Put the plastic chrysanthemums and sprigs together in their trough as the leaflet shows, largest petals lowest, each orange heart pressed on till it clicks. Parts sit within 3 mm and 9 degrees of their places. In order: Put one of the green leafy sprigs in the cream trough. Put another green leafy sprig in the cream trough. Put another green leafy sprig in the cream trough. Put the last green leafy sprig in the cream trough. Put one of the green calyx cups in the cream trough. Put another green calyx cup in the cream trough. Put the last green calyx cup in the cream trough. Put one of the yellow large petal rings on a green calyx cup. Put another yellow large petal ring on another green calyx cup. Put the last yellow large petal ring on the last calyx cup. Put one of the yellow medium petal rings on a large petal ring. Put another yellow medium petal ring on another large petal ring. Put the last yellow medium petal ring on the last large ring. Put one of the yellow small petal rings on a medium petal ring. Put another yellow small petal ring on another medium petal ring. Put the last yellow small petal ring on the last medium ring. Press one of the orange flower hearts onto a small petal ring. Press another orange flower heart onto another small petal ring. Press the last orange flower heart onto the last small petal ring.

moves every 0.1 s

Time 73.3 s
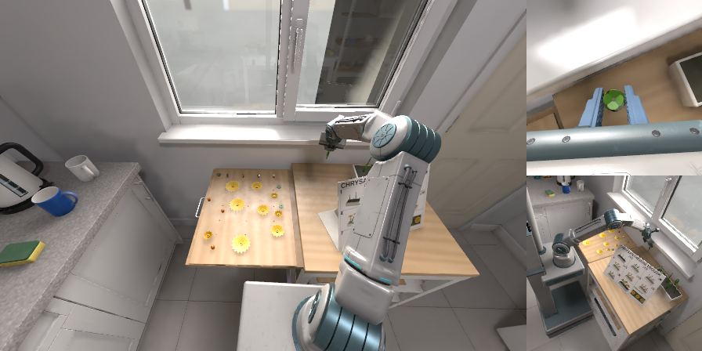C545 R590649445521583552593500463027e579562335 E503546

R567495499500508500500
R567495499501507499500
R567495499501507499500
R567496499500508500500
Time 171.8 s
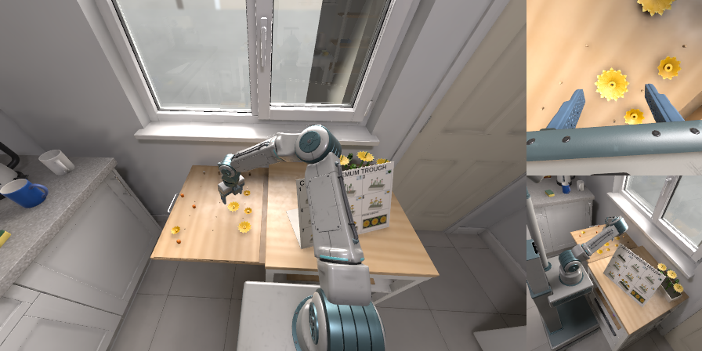C545 R464684391490599511574500567080e538579353 E503546

R497521499
R500510500
R501503500
R500500500
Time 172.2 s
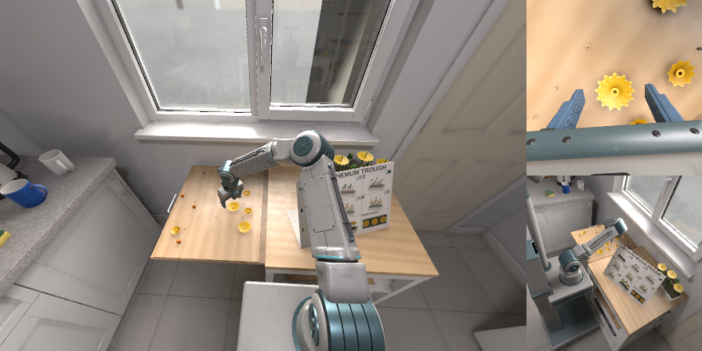C545 R463690391490599511574500567080e536582354 E503546

hold
R500501500
R502509499
R503517497
R502519497
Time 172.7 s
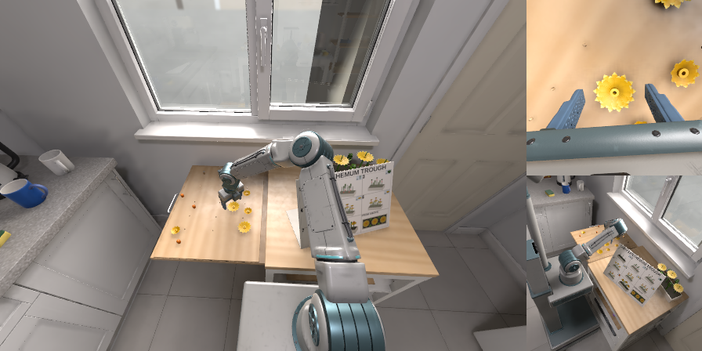C545 R464693390490599511574500567080e536584355 E503546

R501516499
R500510500
R501505500
hold
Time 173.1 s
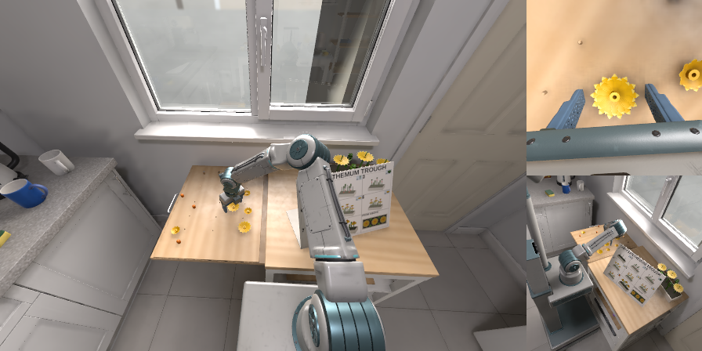C545 R464698390490599511574500567080e534586355 E503546

hold
R500500500500499500460
R500500500500499500460
R500500500500500500460
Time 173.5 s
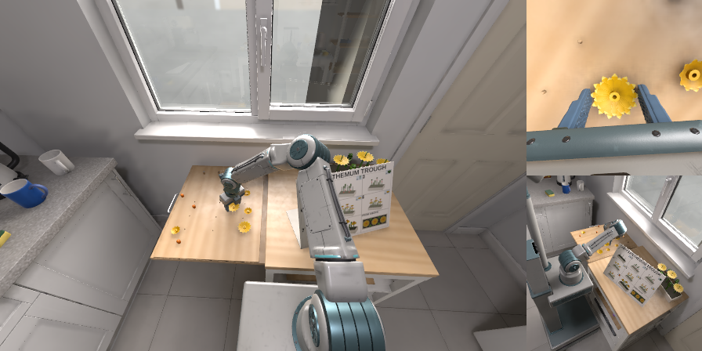C545 R464698390490599511573500568061e535586355 E503546

R500500500500500500490
R500500500500500500490
R500500500500500500490
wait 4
R500490500
R502479500500501500500e509489497
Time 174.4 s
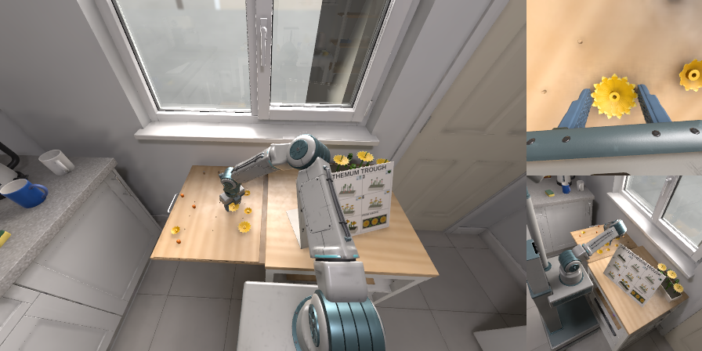C545 R464697390490599511573500568060e535585355 E503546

R512468503500503500500
R524464508500505500500
R539463513500507500500
R551466516500510500500
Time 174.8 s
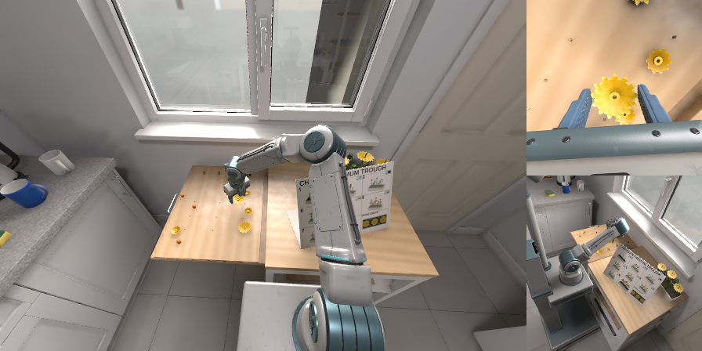C545 R473683393491599512578500563060e544576351 E503546

R559471519500512500500e543480486
R560474520500512500500
R561476520499512500500
R561476520500512500500
